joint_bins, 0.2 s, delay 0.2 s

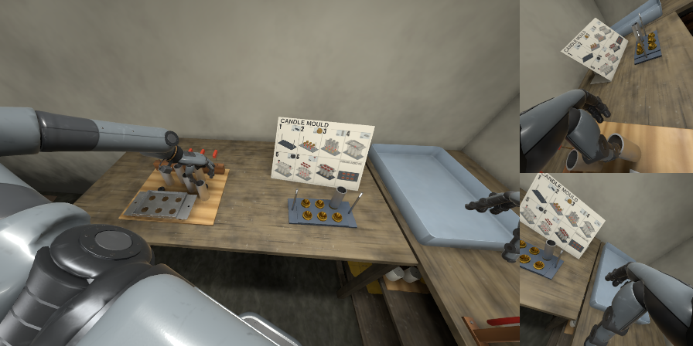R joints 2 90 6 130 73 -65 36, 515 -328 298, 0 -1 -100, 99 15 -1, 96, tips 17 -13 122, 29 106 123, 6 107 125, -18 107 121. L joints 37 116 -66 115 133 -25 -43, 449 465 143, 0 -1 -100, -88 48 0, 49, tips 17 -14 123, 27 -79 125, 6 -80 125, -13 -40 66. Torso joints 629. Base. Head 27 45. Camera 123 37 647, 63 32 -70, 46 -89 0

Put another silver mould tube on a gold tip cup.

127 128 129 128 128 128 128 255 128 128 128 128 128 128 128 128 128 128 128 128 128 128 127 127 130 128 126 130 128 128 128 128 128 128 128 128 128 128 128 128 128 128 128 128 128 128
